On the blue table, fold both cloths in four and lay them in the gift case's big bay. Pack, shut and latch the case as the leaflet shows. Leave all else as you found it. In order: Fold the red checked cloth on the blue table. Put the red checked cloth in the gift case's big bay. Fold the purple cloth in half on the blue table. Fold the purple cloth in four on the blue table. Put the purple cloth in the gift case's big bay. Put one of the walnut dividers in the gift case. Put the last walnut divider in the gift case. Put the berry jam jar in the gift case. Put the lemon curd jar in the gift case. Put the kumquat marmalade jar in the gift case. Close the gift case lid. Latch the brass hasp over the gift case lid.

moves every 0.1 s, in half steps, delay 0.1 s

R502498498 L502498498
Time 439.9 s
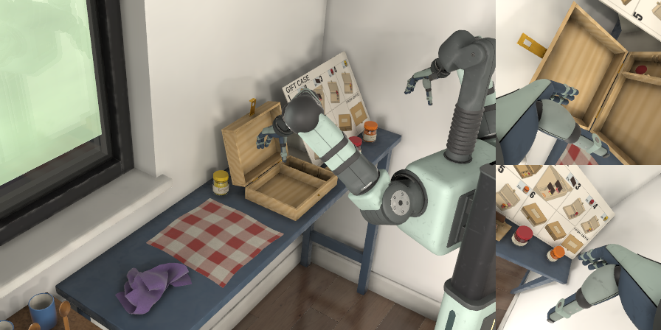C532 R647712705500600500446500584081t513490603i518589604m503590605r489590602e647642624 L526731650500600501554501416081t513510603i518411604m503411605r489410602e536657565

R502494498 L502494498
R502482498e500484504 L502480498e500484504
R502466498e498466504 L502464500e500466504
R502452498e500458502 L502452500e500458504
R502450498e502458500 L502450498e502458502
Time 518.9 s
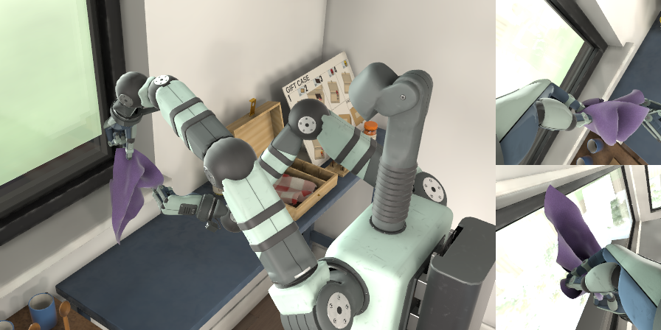C532 R451701551434474571428493431000t512534606i516541605m505538553r492536547e538651549 L437669543506599492562489422000t512468605i515457606m505462553r491464547e495633473

hold
hold
hold
hold
hold
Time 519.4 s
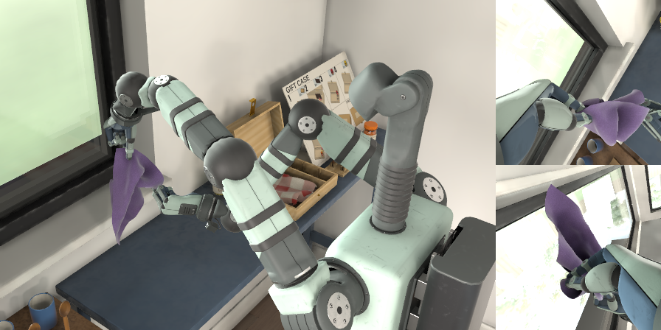C532 R451701551434474571428493431000t512534606i516541605m505538553r492536547e538651549 L437669543506599492562489422000t512468605i515457606m505462553r491464547e495633473

Lt501488496
Lt501489497i500508497m500500501r500500501
L502496496t501490497
L501496494t501491497i500507497m500501502r500501502
L497496486t501492498i501507498m500501503r500501502
L492496479r500501502
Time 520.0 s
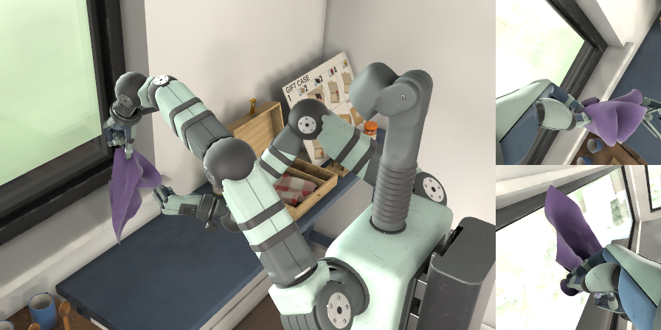C532 R451701551434474571428493431000t512534606i516541605m505538553r492536547e538651549 L437669542507599492562489422000t511467605i514456606m505463555r491465549e495632472

L489494473t501493498i501507498m500500502r500500502
L487494471i501507498m500500502r500500502
L487492471
R504502502 L489492471t501493498
L490492475m500500501
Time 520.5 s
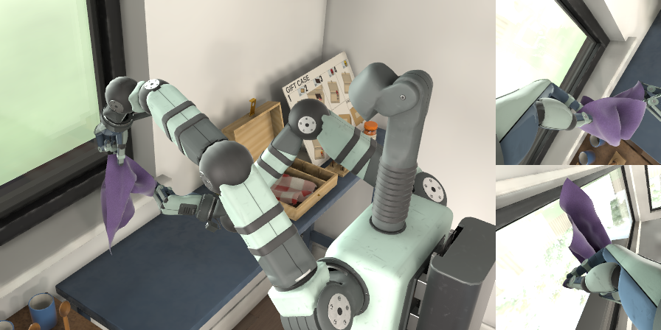C532 R451700551434474571428493431000t512535605i516542605m505538553r492536547e538651549 L433669534506599492562490422000t513468606i514455606m505463558r491465551e494631467

L494496480r500501501
L499496488
L502496496
hold
hold
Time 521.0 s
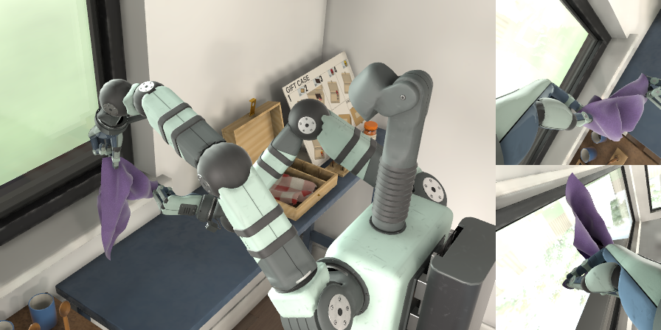C532 R451701551434474571428493431000t512535605i516542605m505538553r492536547e538651549 L431668532506599492562490422000t513467606i514456606m505463558r491466552e493630465

hold
hold
hold
hold
hold
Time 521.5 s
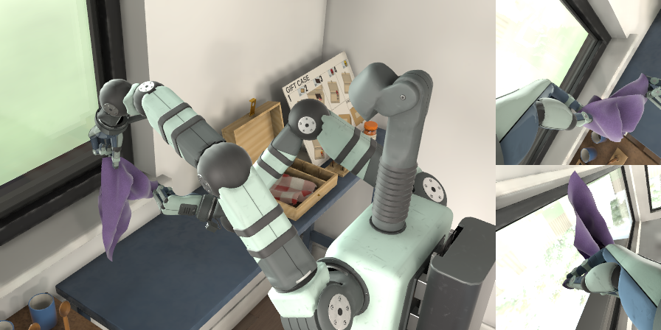C532 R451701551434474571428493431000t512535605i516542605m505538553r492536547e538651549 L431668532506599492562490422000t513467606i514456606m505463558r491466552e493630465

hold
hold
hold
hold
hold
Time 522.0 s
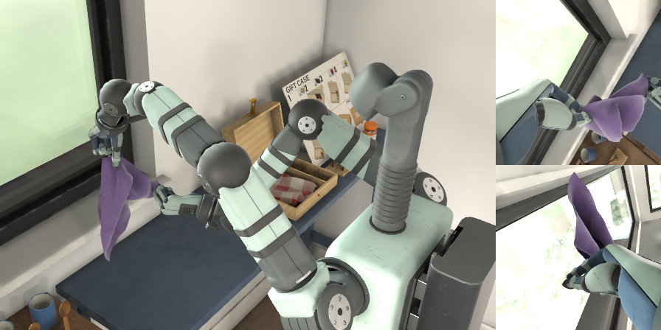C532 R451701551434474571428493431000t512535605i516542605m505538553r492536547e538651549 L431668532506599492562490422000t513467606i514456606m505463558r491466552e493630465

hold
hold
hold
hold
hold
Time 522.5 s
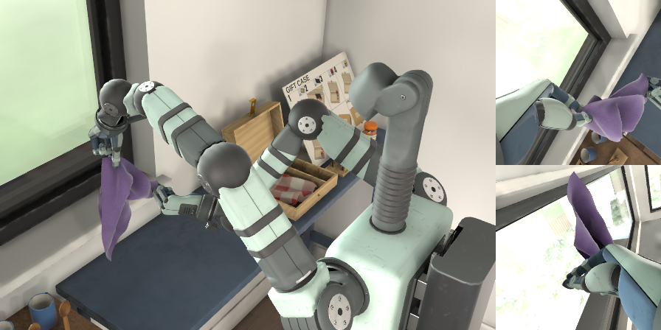C532 R451701551434474571428493431000t512535605i516542605m505538553r492536547e538651549 L431668532506599492562490422000t513467606i514456606m505463558r491466552e493630465

hold
hold
R507500505494502499500
R511498511486504497500
R516498517478504496500
R518498520471504495500
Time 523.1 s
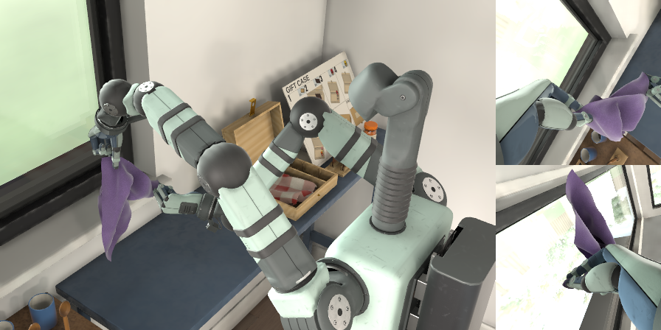C532 R452700552435481574427489433000t512535605i516541605m505538553r492536547e541651556 L431668532506599492562490422000t514467605i514456606m505463558r491466552e493630465

R518494520469506495500e539530593
R518494522467506493500
R518494522467504493500
R516492521469504495500
R516494521469506495500
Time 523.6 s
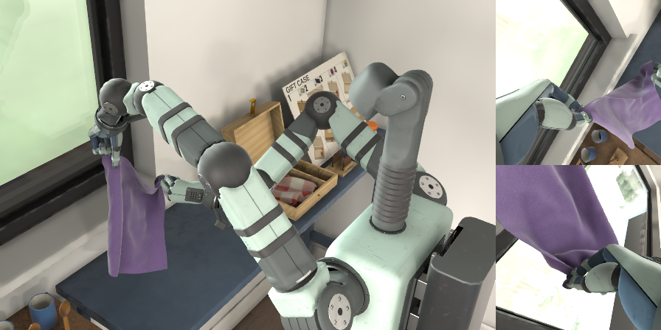C532 R456701557438506578423476441000t512535606i516541605m505538553r492536547e551659576 L431668532506599492562490422000t513467605i514456606m505463558r491466552e493630465

R518496520469506495500e540580561
R516496517475504494500e530568541
R511496513482502496500e516548523
R507496505e509526511
R502496500498502500500
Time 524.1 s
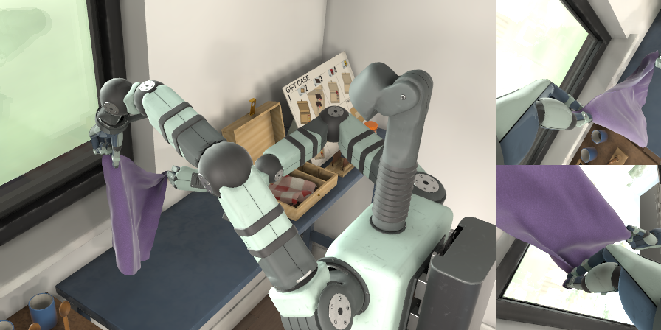C532 R460700562442528577419467451000t512534606i516541605m505538553r492536547e560676589 L432668532506599492562489422000t513467605i514456606m505463558r491466552e493630465

hold
R502498498
L502498498
hold
hold
